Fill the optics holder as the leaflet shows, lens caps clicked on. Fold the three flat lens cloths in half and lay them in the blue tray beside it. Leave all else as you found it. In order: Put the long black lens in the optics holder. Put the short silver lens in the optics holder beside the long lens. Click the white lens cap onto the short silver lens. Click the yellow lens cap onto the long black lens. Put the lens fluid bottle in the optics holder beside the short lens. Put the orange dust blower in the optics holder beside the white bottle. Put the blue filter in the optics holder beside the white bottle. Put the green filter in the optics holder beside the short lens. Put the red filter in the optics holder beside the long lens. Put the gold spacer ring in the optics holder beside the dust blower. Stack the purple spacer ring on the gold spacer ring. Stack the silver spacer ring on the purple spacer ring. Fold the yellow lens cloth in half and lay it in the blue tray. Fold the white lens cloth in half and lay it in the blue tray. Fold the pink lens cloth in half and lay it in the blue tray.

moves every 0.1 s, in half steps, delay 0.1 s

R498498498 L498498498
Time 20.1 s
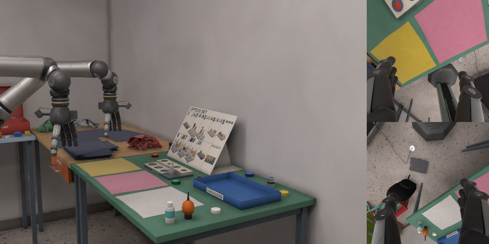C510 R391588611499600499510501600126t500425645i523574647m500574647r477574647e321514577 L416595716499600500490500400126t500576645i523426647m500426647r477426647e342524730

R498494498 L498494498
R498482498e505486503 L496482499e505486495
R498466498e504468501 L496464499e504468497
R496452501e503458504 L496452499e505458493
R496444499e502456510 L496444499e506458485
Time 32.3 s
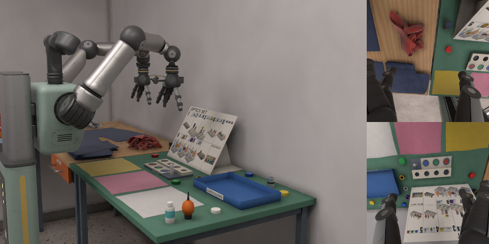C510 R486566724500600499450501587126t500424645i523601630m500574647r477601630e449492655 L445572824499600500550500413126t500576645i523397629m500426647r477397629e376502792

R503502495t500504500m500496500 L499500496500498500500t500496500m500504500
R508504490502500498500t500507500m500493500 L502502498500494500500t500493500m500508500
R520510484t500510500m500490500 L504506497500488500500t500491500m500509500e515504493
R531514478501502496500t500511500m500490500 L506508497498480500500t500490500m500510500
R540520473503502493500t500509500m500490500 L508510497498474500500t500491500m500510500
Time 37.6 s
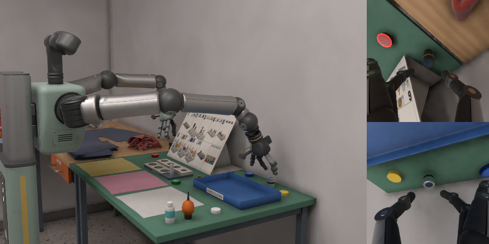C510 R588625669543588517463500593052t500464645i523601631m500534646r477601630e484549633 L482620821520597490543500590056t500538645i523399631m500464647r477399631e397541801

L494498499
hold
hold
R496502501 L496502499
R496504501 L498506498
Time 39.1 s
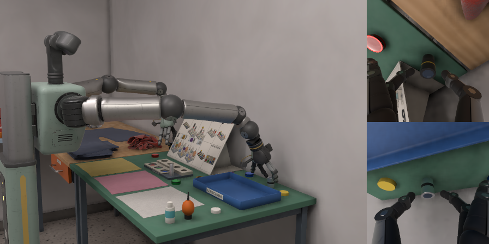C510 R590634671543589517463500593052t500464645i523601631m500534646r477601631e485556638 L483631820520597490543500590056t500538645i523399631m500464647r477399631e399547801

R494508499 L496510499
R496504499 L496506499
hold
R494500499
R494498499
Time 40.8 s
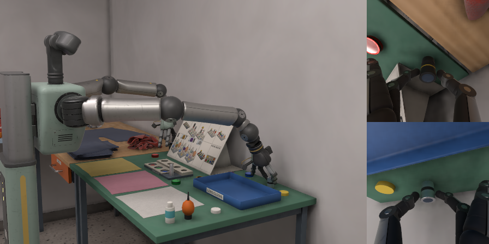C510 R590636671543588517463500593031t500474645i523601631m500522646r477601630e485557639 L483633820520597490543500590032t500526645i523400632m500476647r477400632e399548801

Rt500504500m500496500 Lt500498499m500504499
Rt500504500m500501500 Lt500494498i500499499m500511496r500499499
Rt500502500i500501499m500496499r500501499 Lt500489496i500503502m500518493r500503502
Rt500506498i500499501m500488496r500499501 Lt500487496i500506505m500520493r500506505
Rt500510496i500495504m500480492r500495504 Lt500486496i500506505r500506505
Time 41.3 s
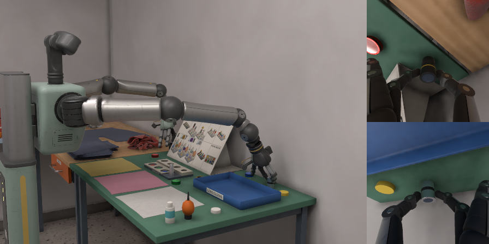C510 R590636671543588517463500593026t500477645i523601631m500521647r477601631e485557638 L483633820520597490543501590029t500525645i523404635m500479646r477404635e399548801

Rt500511496i500493506m500480493r500493506 Li500504503m500519493r500504503
Rt500512496i500493505r500493505 Lt500487496i500504503r500504502
Ri500494505r500494505 Lr500503502
Ri500493504r500493504 Lr500503502
Ri500493504r500493504 Lr500505503
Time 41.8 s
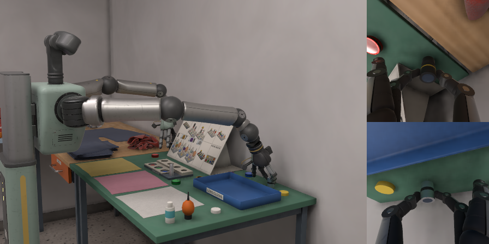C510 R590636671543588517463500593024t500477644i523592638m500519646r477592638e485557638 L483633820520597490543500590028t500524645i523410639m500479646r477410639e399548801

Lr500504502
Ri500493504r500493504
Li500501500r500503501
R494494499 L496496499r500504502
R494492499 L494492499i500501500r500505502
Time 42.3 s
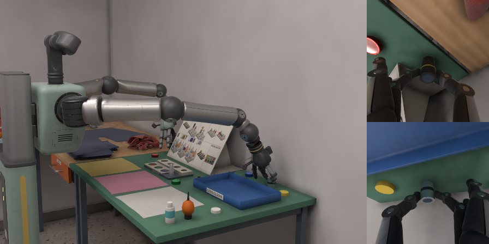C510 R590636671543588517463500593024t500477644i523582643m500519646r477582643e485557638 L483633820520597490543500590028t500524645i523412640m500479646r477416642e399548801

R492488499 L492486499i500505503r500505502
R491484497i500498501r500498501 L489480498
R491478497 L484476491i500505503r500502501
R490476500 L479476485
R487474498 L470474479
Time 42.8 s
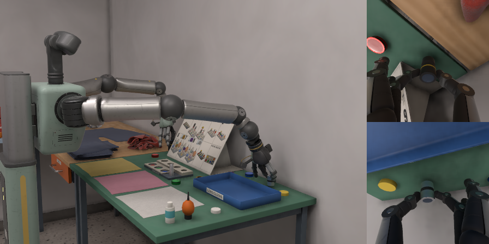C510 R589632671543588517463500593024t500477644i523580645m500519646r477580645e485554636 L482628819520597490543500590028t500524645i523417643m500479646r477422645e395545804

R483474495 L462476470
R477468494 L457476461
R470466493 L454476455500500500500
R464466494e491468461 L457478453e465486518
R461468495 L465480449500498500500e477484510
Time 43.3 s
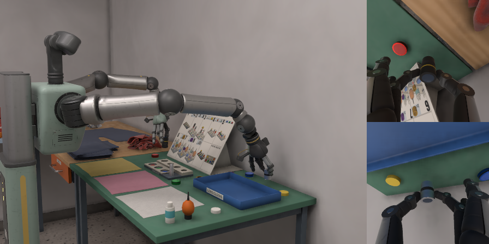C510 R584625669544588517463500593024t500477644i523580645m500519646r477580645e483547625 L471622810520597491543500590028t500524645i523418644m500479646r477422645e382540812

R457472497500498500500 L476486441
R453478500 L488490433498498500500
R448484503500496500500 L498494427498496502500
R444490504500494502500 L506496426
R442494506 L509498423500496500500
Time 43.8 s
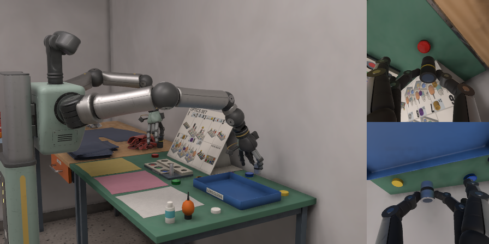C510 R572620669543588518461500592024t500477644i523580645m500519646r477580645e479542612 L468620793520598491540500592028t500524645i523418644m500479646r477422645e382539812

R441494508500496500500 L511498421
R441494508500494500500 L509500423500496500500
R439494509500494500500 L509500421e536496474
R441496508500496500500 L509498423500496498500e535480468
R441496508500494500500 L509498425500496498500e536478463
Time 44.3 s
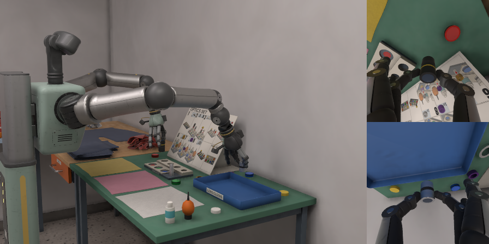C510 R556619671542588520457500590024t500477644i523580645m500519646r477580645e475541601 L472620771520598492537500593028t500524645i523418644m500479646r477422645e390537805

R441494508500494502500 L507500434e533490468
R439494509500494502500 L506504440498498500500
R439494511 L506506452
R441496508500496500500 L504510465
R446496507500496500500e492496487 L504510475
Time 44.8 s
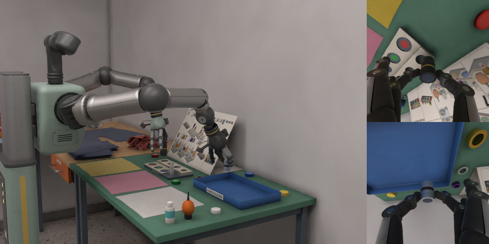C510 R541618673541588522453500588024t500477644i523580645m500519646r477580645e471542594 L474621755521598492535500594028t500524645i523418644m500479646r477422645e398537799

R456496505500496500500 L501508484
R466496506500496500500 L500506490
R478498504 L499504494
R488496502
hold
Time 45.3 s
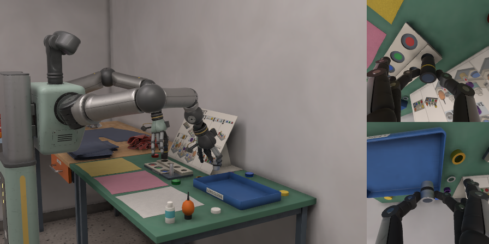C510 R532618674541588523450500587024t500477644i523580645m500519646r477580645e470542591 L475623751521597492535500594028t500524645i523418644m500479646r477422645e400538797

hold
hold
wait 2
R498498502 L498496502500498500500
hold
hold
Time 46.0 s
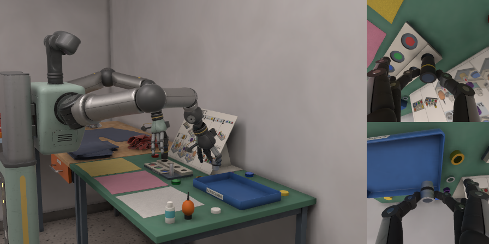C510 R532618674541588523450500587024t500477644i523580645m500519646r477580645e470542591 L475623752521598492534501594028t500524645i523418644m500479646r477422645e400537797

hold
L498502498
L498504498
L496506499
L496506499
L496506499
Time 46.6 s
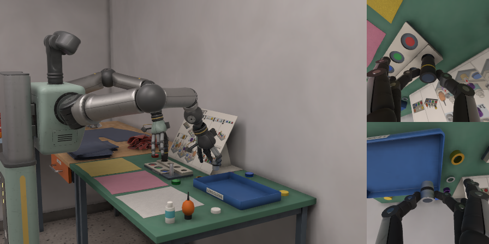C510 R532618674541588523450500587024t500477644i523580645m500519646r477580645e470542591 L475625751521598492534501594028t500524645i523418644m500479646r477422645e400538797

hold
L496500501
L498500500
L498500500
hold
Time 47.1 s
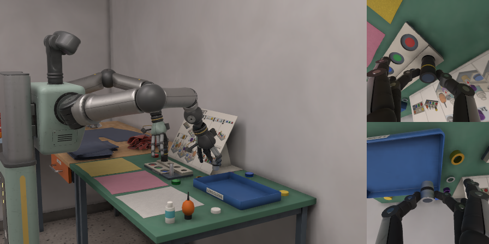C510 R532618674541588523450500587024t500477644i523580645m500519646r477580645e470542591 L475626751521598492534501594028t500524645i523418644m500479646r477422645e400539797

hold
L496500501
L496504501
L496506501
L496506501
L496506501
L496506501
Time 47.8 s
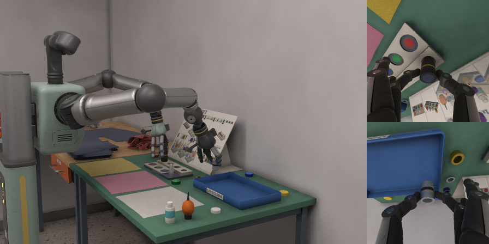C510 R532618674541588523450500587024t500477644i523580645m500519646r477580645e470542591 L475627751521597492534500594028t500524645i523418644m500479646r477422645e400540797

L496506501
L498506500
L498506500
L496504501
L496502501
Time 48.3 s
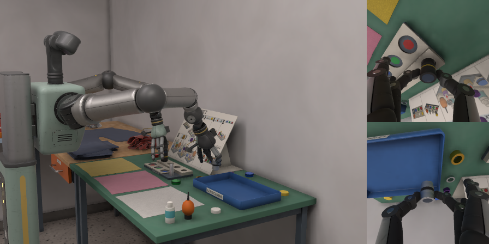C510 R532618674541588523450500587024t500477644i523580645m500519646r477580645e470542591 L475630751521597492534501594028t500524645i523418644m500479646r477422645e401541798

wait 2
Lt500493498m500510497
Lt500501500m500501500
Lm500499500
hold
L498502500t500501500m500499500
hold
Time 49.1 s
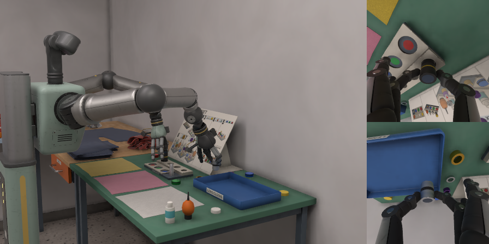C510 R532618674541588523450500587024t500477644i523580645m500519646r477580645e470542591 L475630751521598492534501594032t500526645i523418644m500476647r477422645e401541798

Lt500505500i500499499m500495500r500498499
Lt500510500i500490493m500491500r500487493
Li500485490m500491500r500483491
Lt500506500i500487491r500484490
Li500490493r500489492
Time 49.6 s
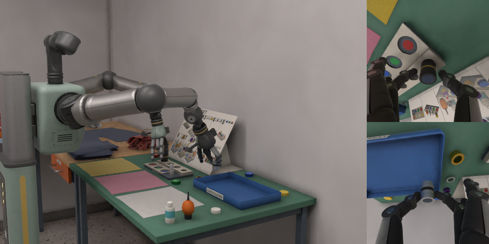C510 R532618674541588523450500587024t500477644i523580645m500519646r477580645e470542591 L475630751521598492534501594049t500534645i523407637m500468647r477408638e401542797

Lt500501500i500493494r500493494
Li500495496r500492493
hold
Lr500496496
Lr500496497
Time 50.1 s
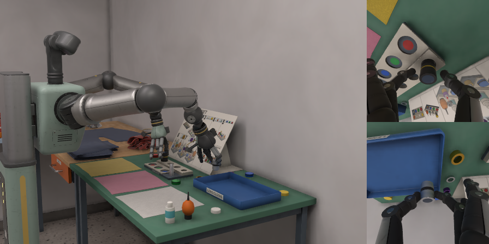C510 R532618674541588523450500587024t500477644i523580645m500519646r477580645e470542591 L475630751521598492534501594051t500535645i523398629m500466647r477400631e401542797

hold
R494496503500498500500 Lr500498498
R491496508500494500500 L496494501
R485496517500488500500 L496490501
R474496527500482500500 L498486500
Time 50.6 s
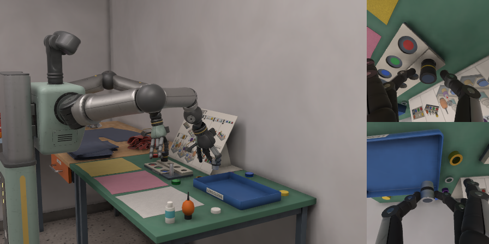C510 R531618676539588525446500584024t500477644i523580645m500519646r477580645e470542591 L475629751521597492534501594051t500535645i523398629m500466647r477398629e401541798

R467494534500476498500 L498484502
R462494541500472498500 L496480501
R459494546500468500500 L496478501
R457494546500468500500e507490515 L498478500
R457494546500468500500 L497478505
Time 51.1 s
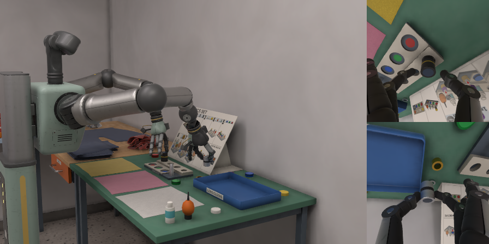C510 R521617687532588534426500567024t500477644i523580645m500519646r477580645e471541593 L475624751521597492534501594051t500535645i523398629m500466647r477398629e400539797

R459492546500468500500 L491476508
R459494546500468500500 L487476517
R459494546500468500500 L480476526
R458494548500468500500 L476474535
R458494548502468500500 L471472542
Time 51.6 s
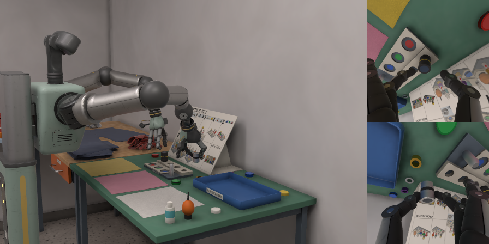C510 R510616699520588542409500542024t500477644i523580645m500519646r477580645e473539598 L472618756521597492534500594051t500535645i523398629m500466647r477398629e395535801

R459496548502470500500e511488531 L469472544e463482523
R461498547500472500500 L469472544
R462498551500474500500 L469474546500502500500e461480521
R460502553500474500500 L468478548e458474517
R462504553500476500500 L468482552500504500500e458480517
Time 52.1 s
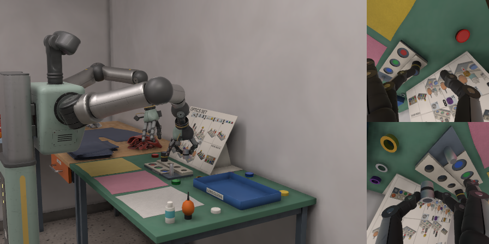C510 R499616713508588546401500517024t500477644i523580645m500519646r477580645e477537607 L464612769521597492535500594051t500535645i523398629m500466647r477398629e383530808

R462504553500476500500 L467486554500508500500e457492522
R463504557500478500500 L467492558500510500500
R463504555500478500500 L467496558500510500500
R464508553500478500500 L468496560500510500500
R467506546502480500500 L469496558500510500500
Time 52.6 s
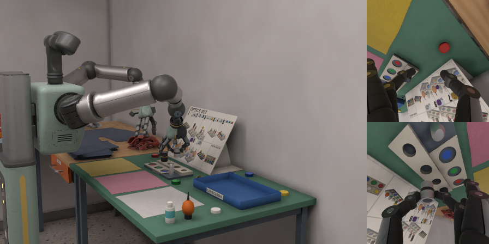C510 R489618728498589546400500496024t500477644i523580645m500519646r477580645e480536621 L455610785520597490543500590051t500535645i523398629m500466647r477398629e370530814

R472510539502484500500 L469498558502512500500
R479514530500490500500 L468498560502512500500
R485516521500494500500 L468496560500510500500
R488520514e504504522 L468496560500510500500e469498509
R492520510 L471496554500510500500
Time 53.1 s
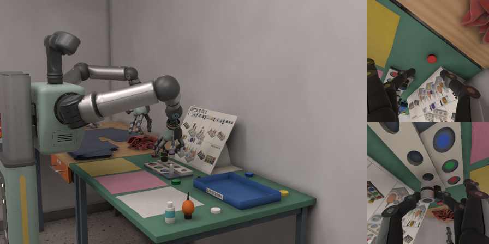C510 R484623736493588546401500486024t500477644i523580645m500519646r477580645e482537629 L447609801519597488552500585051t500535645i523398629m500466647r477398629e359531818

R495516507 L476496547500510500500
R497514505 L480496536500508502500
R496510503 L486496525
L490498512502502500500
hold
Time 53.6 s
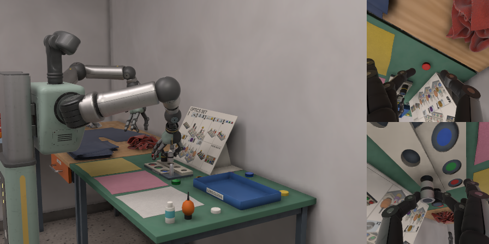C510 R483626738494588546401500487024t500477644i523580645m500519646r477580645e482539631 L442609810518597487557500582051t500535645i523398629m500466647r477398629e355531820

L498498498
hold
hold
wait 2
R499500496 L499498496
hold
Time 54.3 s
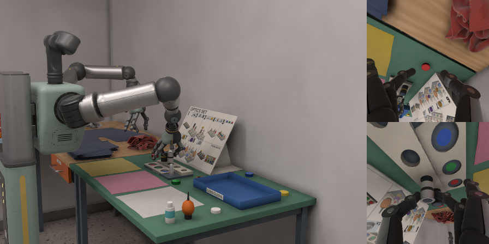C510 R483626737494588547401500487024t500477644i523580645m500519646r477580645e482539631 L442609810518597487558500582051t500535645i523398629m500466647r477398629e355531820

hold
hold
R500502498
R500506498
R498510500
R498510500 L500498498
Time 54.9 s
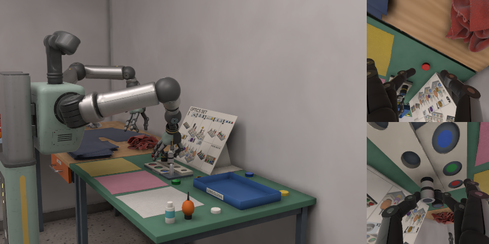C510 R483628737494588547401500487024t500477644i523580645m500519646r477580645e483540632 L442609810518597487558500582051t500535645i523398629m500466647r477398629e355531820

hold
hold
hold
R500500498
R500504498
R498506498
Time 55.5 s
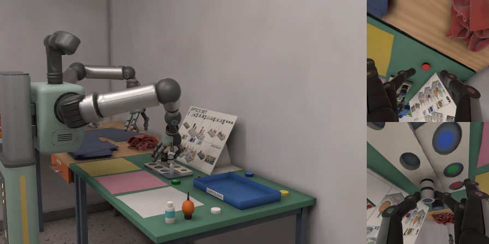C510 R483629737494588547401500487024t500477644i523580645m500519646r477580645e483540632 L443609810518597487558500582051t500535645i523398629m500466647r477398629e355531820

R497506496
R498506498
R500506498
R500506498
R500506498
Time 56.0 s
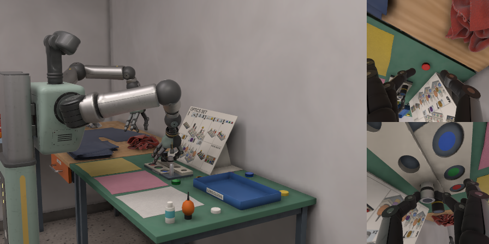C510 R483631737494588546401500487024t500477644i523580645m500519646r477580645e483542632 L443609810518597487558500582051t500535645i523398629m500466647r477398629e355531820

R498506498
R498504498
R498502498
R500502498
hold
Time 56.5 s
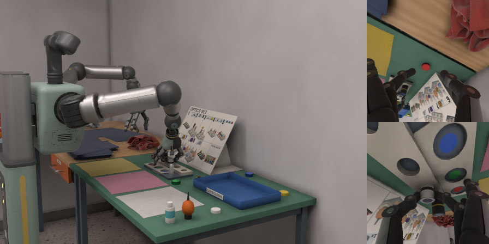C510 R483633737494588547401500487024t500477644i523580645m500519646r477580645e483542632 L443609810518597487558500582051t500535645i523398629m500466647r477398629e355531820

hold
Rt500510497m500487496
Rt500503499m500495499
Rt500499500m500501500
hold
Rt500499500
Rt500499500m500500499
Rt500497500m500502500
Rt500492500i500508496m500508500r500508496
R498498498t500490500i500513492m500512500r500513492
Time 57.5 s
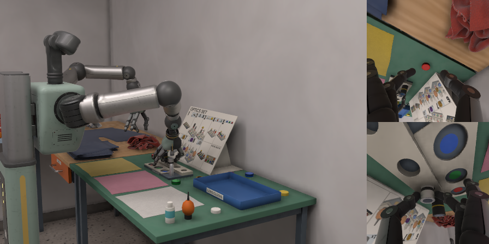C510 R483633737494588547401500487030t500474645i523580645m500522646r477580645e483543632 L443609810518597487558500582051t500535645i523398629m500466647r477398629e355531820

Rt500493500i500513492m500509500r500513492
Ri500512492r500512492
Ri500511492r500511492
Ri500508493r500508493
hold
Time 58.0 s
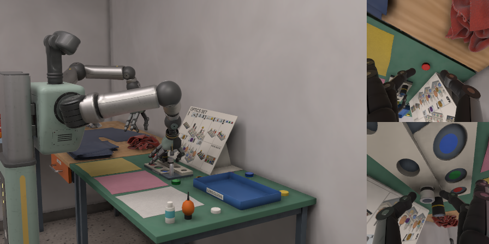C510 R483633737494588547401500487048t500466645i523599632m500532646r477599632e483543632 L443609810518597487558500582051t500535645i523398629m500466647r477398629e355531820

Ri500503497r500503497
Ri500502498r500502498
hold
R500496498
R498488498
R498476498i500502498r500502498
R499470494r500505496
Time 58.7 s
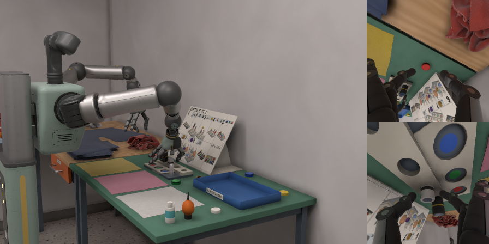C510 R483632737494588547401500487048t500466645i523598633m500532646r477598633e483541632 L443609810518597487558500582051t500535645i523398629m500466647r477398629e355531820

R502470487
R504472477r500506494
R506472464r500503497
R510472450r500503497e490486453
R514474439e487486445
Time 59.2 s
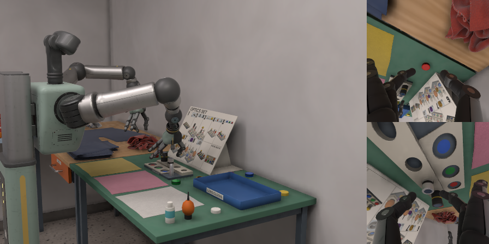C510 R484624732494588547401500487048t500466645i523596635m500532646r477600632e481538623 L443609810518597487558500582051t500535645i523398629m500466647r477398629e355531820

R516474430
R516476426
R517480422498502500500
R519486422496506501500
R521492419494510501500
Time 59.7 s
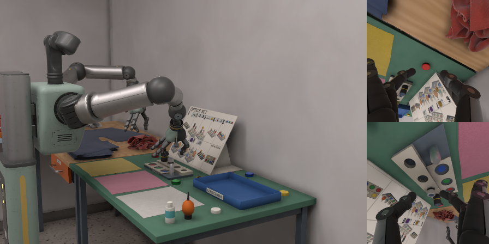C510 R490618712494589546401500488048t500466645i523596635m500532646r477600631e476538604 L443609810518597487558500582051t500535645i523398629m500466647r477398629e355531820

R523498419492514501500e477502451
R522504417490516504500e476498457
R524506415489518504500e479506459
R526508412486520502500
R526508414488520502500
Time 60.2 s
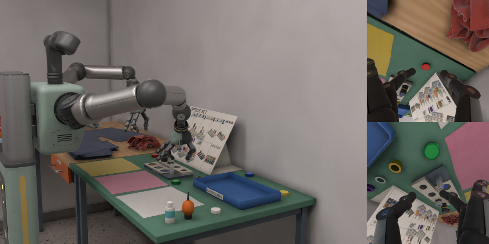C510 R497619689498592540400497502048t500466645i523596635m500532646r477600631e469540591 L443609810518597487558500582051t500535645i523398629m500466647r477398629e355531820

R527508412488520502500
R526506414488520502500
R526508412488520502500
R524508413488520502500e479506475
R524508415488520502500e482504481
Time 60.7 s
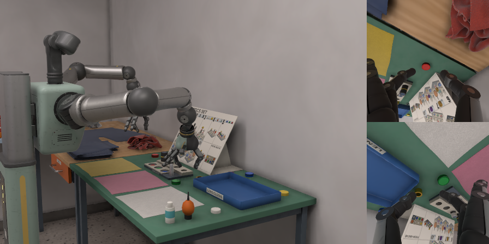C510 R505621665503595530402496522048t500466645i523596635m500532646r477600631e462545580 L443609810518597487558500582051t500535645i523398629m500466647r477398629e355531820

R526506416488520502500e487512484
R526508414486520502500e489514486
R526508412486520502500e490510488
R524508417488520502500
R524508417488520502500
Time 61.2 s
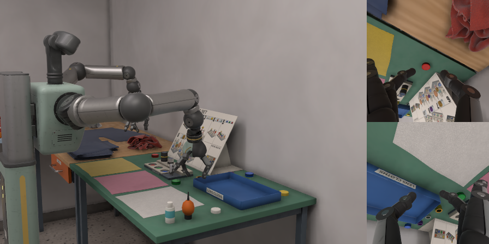C510 R512624642505598518408497540048t500466645i523596635m500532646r477600631e458548575 L443609810518597487558500582051t500535645i523398629m500466647r477398629e355531820

R524508417490518502500
R523510421490514502500
R521512423492510501500e495500497
R520512430494508501500e493500493
R519512434e493506493
